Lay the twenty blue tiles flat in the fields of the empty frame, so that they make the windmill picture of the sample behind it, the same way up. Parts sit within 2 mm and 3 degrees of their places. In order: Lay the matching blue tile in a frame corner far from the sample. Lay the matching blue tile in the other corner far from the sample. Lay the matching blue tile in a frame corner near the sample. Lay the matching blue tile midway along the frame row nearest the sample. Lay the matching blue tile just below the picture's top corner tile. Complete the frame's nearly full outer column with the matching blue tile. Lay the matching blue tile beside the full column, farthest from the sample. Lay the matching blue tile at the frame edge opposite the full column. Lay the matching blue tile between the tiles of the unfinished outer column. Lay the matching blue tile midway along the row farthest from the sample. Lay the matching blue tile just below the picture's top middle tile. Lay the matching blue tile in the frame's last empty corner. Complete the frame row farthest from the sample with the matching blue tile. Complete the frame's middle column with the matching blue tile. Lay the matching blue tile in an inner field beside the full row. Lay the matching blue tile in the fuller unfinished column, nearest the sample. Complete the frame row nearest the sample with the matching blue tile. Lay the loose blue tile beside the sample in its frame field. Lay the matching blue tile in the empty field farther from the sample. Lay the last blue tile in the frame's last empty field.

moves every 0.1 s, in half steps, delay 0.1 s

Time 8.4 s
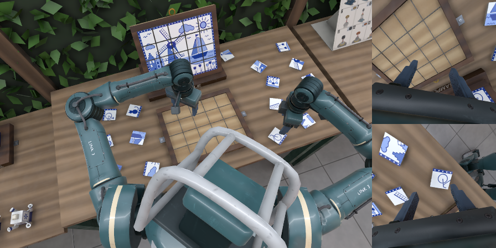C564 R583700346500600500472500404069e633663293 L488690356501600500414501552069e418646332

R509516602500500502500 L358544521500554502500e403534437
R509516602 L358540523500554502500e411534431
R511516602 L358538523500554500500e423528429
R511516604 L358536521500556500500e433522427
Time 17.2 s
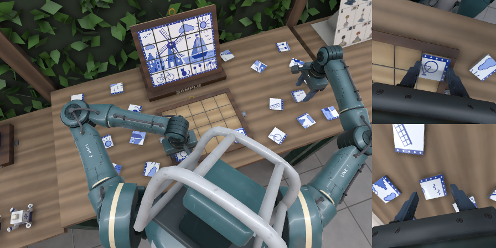C564 R613710385499600500482500598069e620664310 L488709319500600499405500470054e414653331

hold
R500504500500498498500 L502502502
R500512500500496498500 L502506504502500500500
R500518500500496498500 L504510506
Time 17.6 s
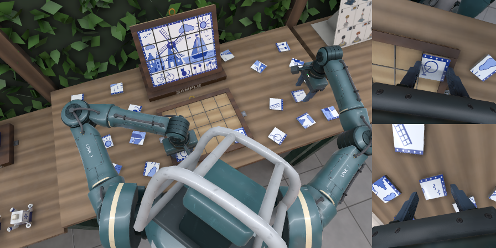C564 R613710385500600500482500598069e620664310 L488709320500600499405500470054e414653332

R500522500 L504512504
R500520500500498500500 L502512502
R500518500 L500510498
R502512500 L498506498
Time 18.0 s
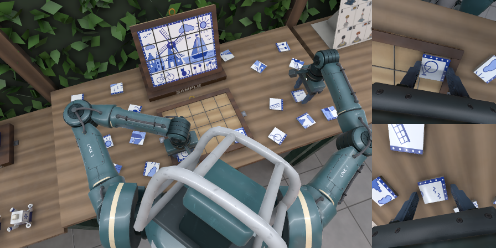C564 R613715385500600500480500598069e621666310 L489712320500600500405500470054e415654332

R500506500
R500502500500500500479 L500502500500498500515
hold
hold
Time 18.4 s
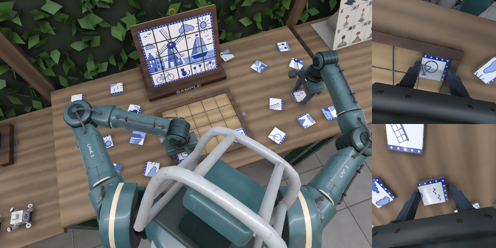C564 R614716385500600500480500598061e621667310 L489712320501600500405501469059e415655332

hold
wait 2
R500494500502500500492 L500496500
R500482500 L498486498
R496466498500500500500 L496478500500502500500
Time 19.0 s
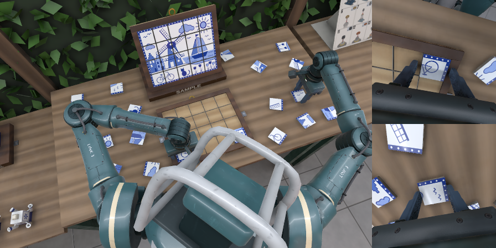C564 R613716385500600500479500598055e621667310 L489712320500600500405500469069e415655332

R488456496 L488472506500506500500
R466458494 L472472516500512500500
R434468491500498500500 L444476533500524500500
R404478487e492494510 L418486547500534502500
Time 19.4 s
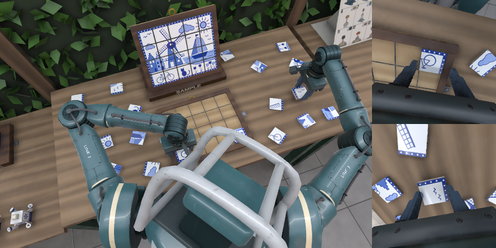C564 R610708384500600501480500598054e621664310 L486707321500600500404500473069e411652330

R382490481500496498500e486494516 L399494557500542502500
R370498479 L391498563500548500500
R366500477498498500500 L385500565502550500500
R364500479498498502500 L385500565502550502500
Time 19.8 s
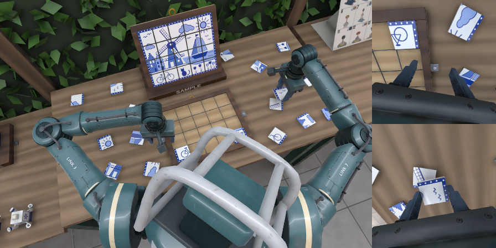C564 R591705381501600501477499597054e618663313 L470705331500600500400500497069e393655316

R366500479500496500500 L385500565500550502500
R366500479e444500541 L385500565500550502500
R366500479500498500500e436496543 L385500565502550500500
R364500477e428494543 L387500565502550502500
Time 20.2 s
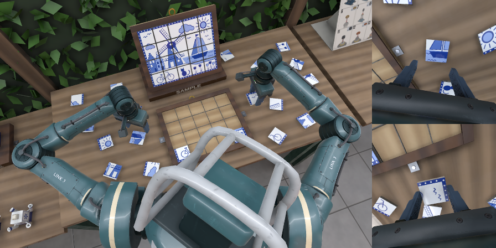C564 R562705376501600501476500597054e608665321 L445705345501600500405501532069e382658301

R364500477500496500500 L387502567500550502500
R364498479 L387498567500550502500
R364500479 L385500567502552500500
R364502477498498502500 L385500567502552500500e506494510
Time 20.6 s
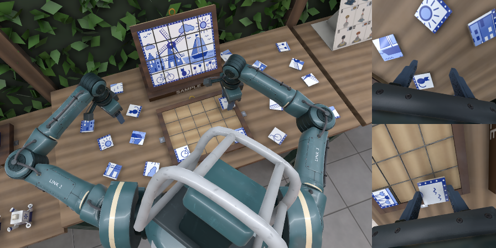C564 R530705371501600501474500596054e591664330 L418705360501600499425501567069e379659296

R366502477500496502500 L387502567502550502500
R366504477500496500500 L389504569502550502500
R368508477e386492503 L391512567502550502500
R374512479500498500500e386490495 L395516563502546502500
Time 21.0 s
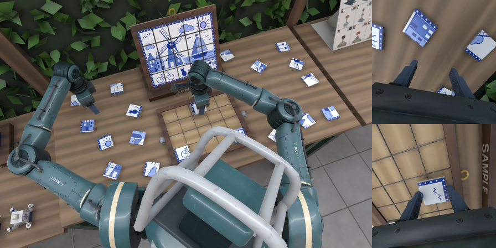C564 R501706366501600500472500596054e568664335 L394706373502600499454501589069e381659300

R392514483500498502500 L411518557502540502500
R418514485500498502500 L432518545502532502500
R450510490 L460512530502522502500
R476506496 L482508516
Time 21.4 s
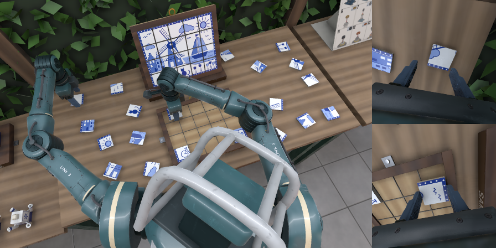C564 R478708362501600500471500596054e546663333 L374709384502600499481501598069e389659311

R492502500 L496504508500504502500
L500502504
hold
R500500500
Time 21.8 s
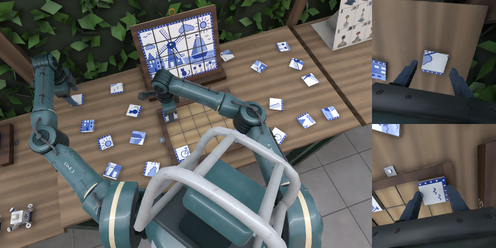C564 R475709362500600500470500596054e543663332 L371710386501600499486501599069e391660314

hold
hold
R500504500502496500500 L500506500
R502508500502494500500 L500514500500498502500
R502512500502496500500 L498520500
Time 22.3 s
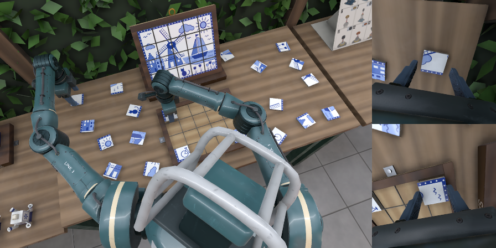C564 R475709362500600501469499595054e543663332 L372711386501600499486501599069e391660314

R500512500502498500500 L500520500
R498510500 L500518500500498500500
R498508502 L500514500
R498506502 L500508500
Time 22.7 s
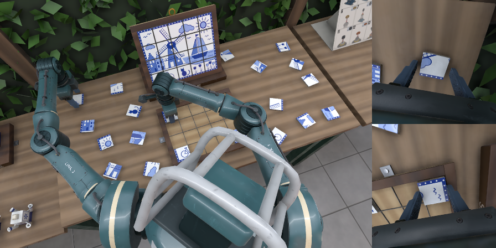C564 R475712362500600502467498595054e544665332 L371715386500600499484501599069e391661314

R498504500500500500515 L500504500500500500479
L500502500
hold
hold
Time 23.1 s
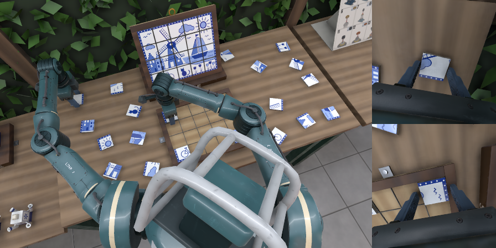C564 R475713362500600502467498594069e544665332 L371716386500600499484501599055e391662314

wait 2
R500500500 L500500500500500500492
R500492500 L500488500
R502482500 L500472500
R508472500 L508458498502498500500
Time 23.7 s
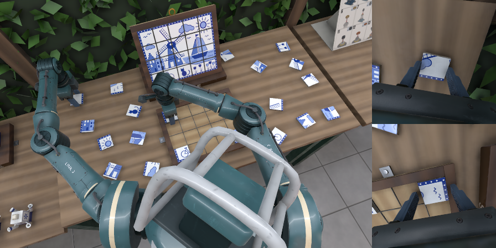C564 R475712362500600502467498595069e544665332 L371715386500600499484501599054e391662314

R520468500500498502500 L518454492500494500500e490476484
R550472498 L544462482500482500500
R582480497500498500500 L574472469500470500500
R610492497500496500500 L600486461500462500500
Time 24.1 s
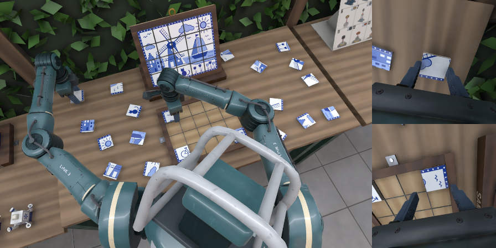C564 R482706362499600502466498594069e549662333 L378706383500600500475500597054e388658310

R626496495500496500500e628508503 L618494459500456498500
R636500495500496500500e630506493 L626500461498452498500
R638500495498496498500e628504481 L630500463498450498500
R636500495498496498500e622506471 L630500467498450498500e506496510
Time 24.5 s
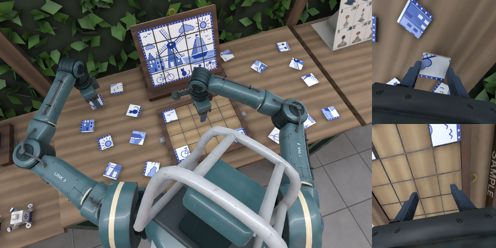C564 R508705360499600502464497593069e575664334 L402705375499600500446499584054e383659303

R636500493498496500500e618506461 L632500471500450498500e514490522
R636500493500496500500e614506451 L634500477500452498500
R638500493500496498500e609504441 L634500479500452498500
R636500493498496498500e597502437 L632500485500450498500
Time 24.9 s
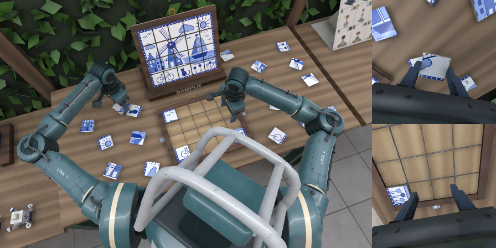C564 R533705359499600502461498592069e600665326 L426705370499600500423499564054e386657307

R636502493498496500500e589500431 L634502489500450498500
R636502493498496500500e583500425 L634500493498450498500
R636500493500496500500e575496421 L632500495498450498500
R636500493500496500500 L632500501500452500500
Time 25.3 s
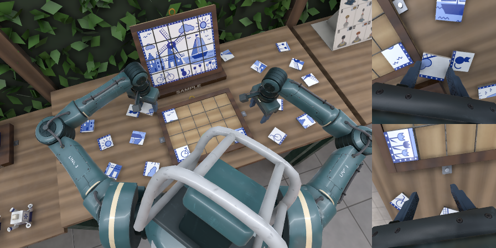C564 R565705357499600501458499591069e620666311 L457705367500600499404500529054e397656320

R636502493500496500500 L632502505500452500500
R634508493500496498500 L632506509500452498500
R632514493500496498500 L628510511500452498500
R616516493500496500500 L614512513502456498500
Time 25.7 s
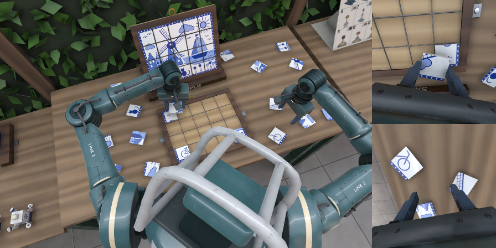C564 R594706356500600501455499590069e632665294 L485706368500600499400500494054e416655333

R598516495 L596512513502464500500
R566514497 L564512509500476500500
R538510498500498498500 L536510506500486500500
R516506498 L514504504
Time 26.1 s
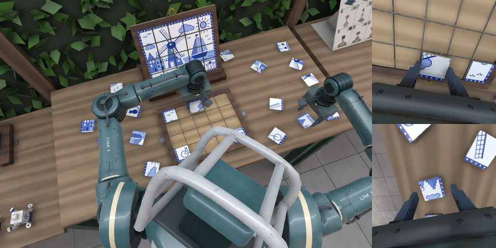C564 R612710355499600501454499589069e637665284 L503709370500600499404499472054e434656339

R504502500 L502500500500498498500
hold
L498500500
hold
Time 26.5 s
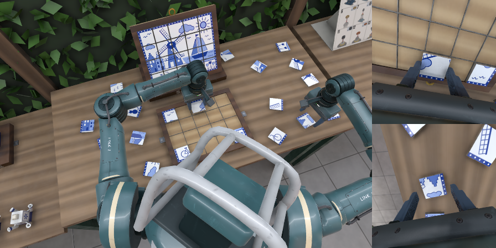C564 R613710355500600501453499588069e637666284 L504709371501600499405500470054e435657339

R498508500 L498504502
R498516500498498500500 L494510502502498500500
R498522500 L494514502
R498522500500498500500 L496516500e498498500
R500518500e502498498 L500514500e496502500
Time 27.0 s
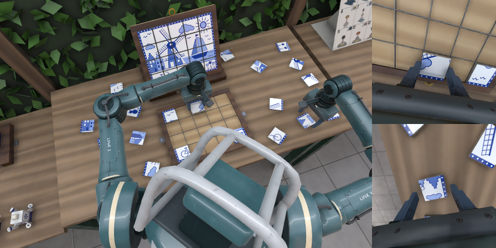C564 R613713355500600500453500588069e637666284 L503711371500600500405501469054e434658339

R500514500 L500508502e500502500
R500508500 L500504502
R500506500500500500479 L500504502500500500515
L500502500
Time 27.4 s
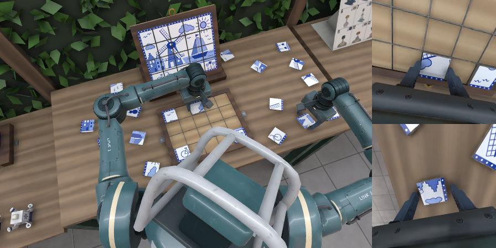C564 R613716355500600501452499588069e637666284 L503713371500600500405500469054e434658339

hold
hold
hold
R500488500 L500492500
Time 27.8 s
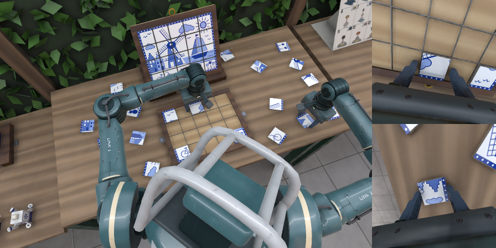C564 R613716355500600501452499588055e637666284 L503713371501600500405501469069e434658339

R498472498500500500492 L500480500
R490458498500496500500 L492470498
R478454498500492500500 L480468496
R448462499500484500500 L454472494500502500500
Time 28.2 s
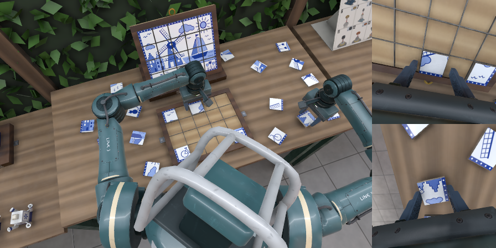C564 R612710355500600501451499587054e637665284 L502709371501600500405501469069e434657339

R414474497500476500500 L426480489500506500500
R382486495498466500500 L398490485500508500500
R364494495498460500500e469500564 L382496481498508500500e398500457
R356498495500458500500e459498572 L376500481498508500500e395498445
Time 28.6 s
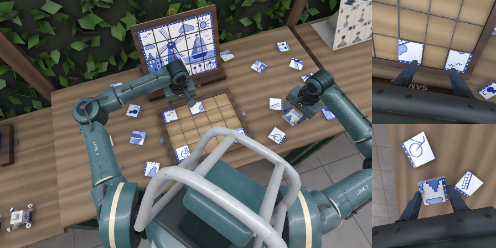C564 R592705354500600500434500576054e634665291 L485705368501600500404501473069e421655335

R354498495500456500500 L376500481500508500500
R354500493500456500500 L376500479500508502500
R354500493500458502500 L376500479500506502500
R354500493500458502500e413496583 L376502481500506502500
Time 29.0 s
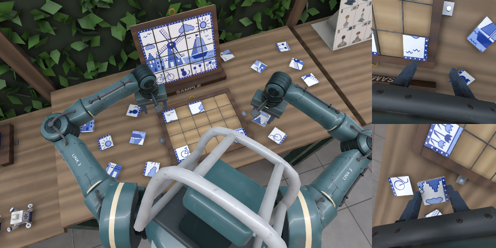C564 R565705353501600500416501555054e623666308 L462705365501600500402501478069e400656322

R352500493500458502500e407474577 L376500481500508500500
R354500495500458500500e399472571 L376500481498508500500
R354500493500456500500 L376500479500508502500
R354502493500456502500 L376502481500508502500
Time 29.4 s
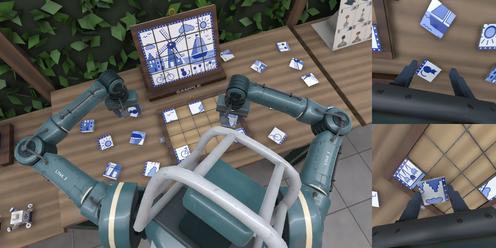C564 R534705351501600500404501527054e603662324 L435705361501600500401501483069e385657305

R354500493500458502500 L376500481500508500500
R356504493500458502500 L376508479498508500500e473500430
R356510493502458502500 L378516481500508502500
R372512493502462502500 L392518483500506502500
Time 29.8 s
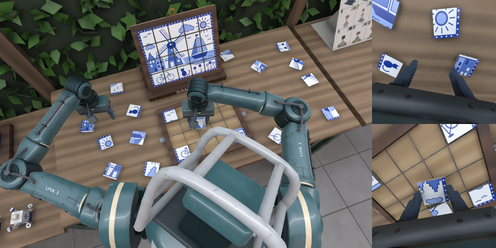C564 R500706349501600500400501491054e576662334 L406706356501600500401501490069e377659289

R394514493500468502500 L410520485500506502500
R430512499500480502500 L440516491
R460510500500488502500 L466512494500502500500
R484506500 L486506498
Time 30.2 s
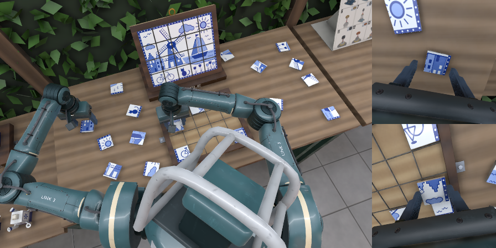C564 R480709348500600501404500472054e555662334 L389710353501600500400501494069e374660280

hold
hold
hold
hold
R500504500502498500500 L502508502
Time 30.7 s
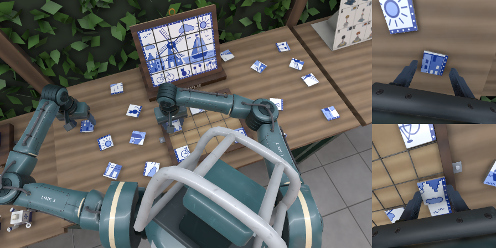C564 R479709348500600501404500470054e553663334 L388710353501600500400501494069e374661280

R500510500502496500500 L502514502
R502514500502496500500 L502520500500498502500
R502514500 L500520500
R500512500 L500516500
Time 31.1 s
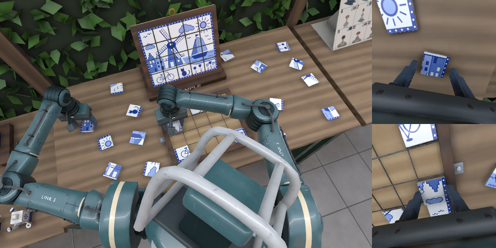C564 R479711348500600502405500468054e553663334 L389714353500600500400500493069e374661280

R498508500 L500512500
L500508500
R498502500500500500515 L500504500500500500479
hold
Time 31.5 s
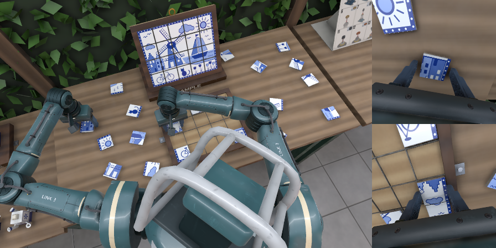C564 R479713348500600502405500468055e553664334 L389716353500600500400500493069e374661280

R500500500
hold
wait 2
R500498500 L500498500500500498492
R500490500e502488500 L500486500
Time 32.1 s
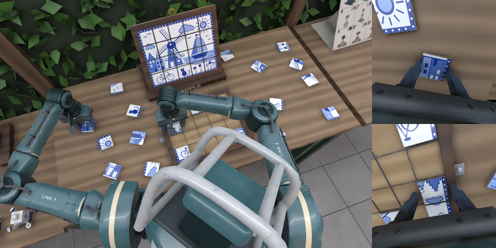C564 R479713348500600502405500468069e553664334 L389716353500600500400500493054e374661280

R502478498500498500500 L500470498500500500500
R512470498500492500500 L510458498
R526470498500484500500 L524456494500498500500
R560474495500466500500 L556464489500496500500
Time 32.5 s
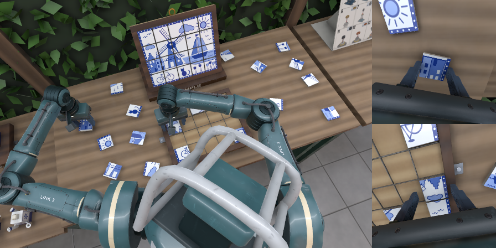C564 R480709348500600502406500466069e554662334 L389711353500600500400500493054e374660280

R594482493500446500500 L588476483500494500500
R624492491498428500500 L616488479498492500500
R640498489498418498500e636504485 L630496475498492500500
R646500489498414498500e640502471 L634500473500492500500
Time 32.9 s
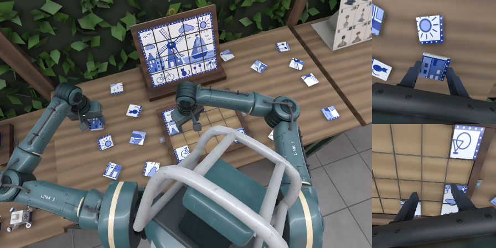C564 R494705347499600502419501441069e572661334 L403705351500600500401500490054e374659282

R646500487500414498500e638504457 L636500473500490498500e521494558
R646500487500414500500e635506443 L638498473500490498500e529486572
R648502487498414498500 L638500473500490498500e541484584
R648504487498414498500 L636502473500490498500e553488591
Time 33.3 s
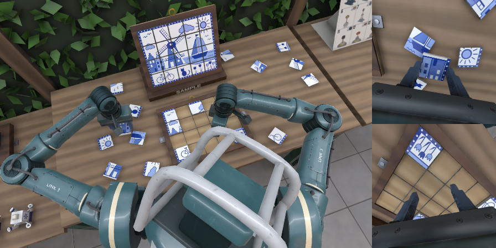C564 R528705344499600502476502403069e601662325 L434705344500600500402500482054e379658295

R648504487498414498500 L636504473498490498500e563490597
R648510487500414498500 L634506475498490498500e579488599
R642514487500416500500 L630510475500490498500
R624520489500426500500 L614514477500492500500
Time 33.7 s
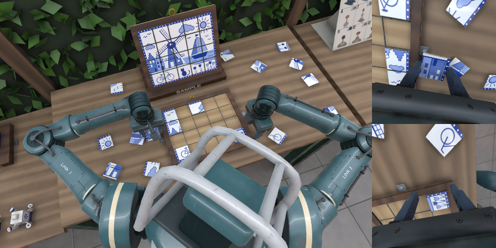C564 R559706341499600501537502407069e624664306 L463706339500600499403500475054e392656315

R600518491500440498500 L592514481500494500500
R564514493500460498500 L558512489500496498500
R536510496500478498500 L532508494
R514506500500490500500 L514504498500498498500
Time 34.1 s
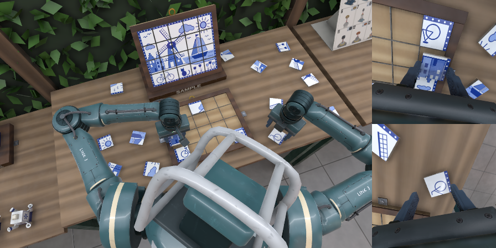C564 R579709339499600502571502429069e635665288 L481708335499600500404499471054e408656328

hold
hold
L498500500
hold
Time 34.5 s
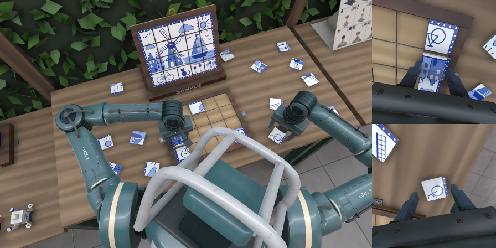C564 R582710339499600501575502434069e636665286 L484709334500600500405500470054e409656329

hold
R498508496500498498500 L500504500
R498516492 L500510500500498500500
R498522492500498500500 L500514500
R500522496500498500500 L500514500
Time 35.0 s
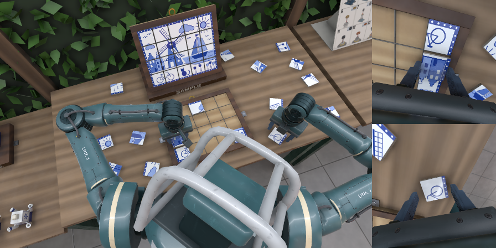C564 R581712338500600501576501435069e636665286 L484710334500600500405500470054e409656329

R500518498 L500510500
R500512500 L498506500
R500508500 L498504500
R500504500500500500479 L500502500500500502515
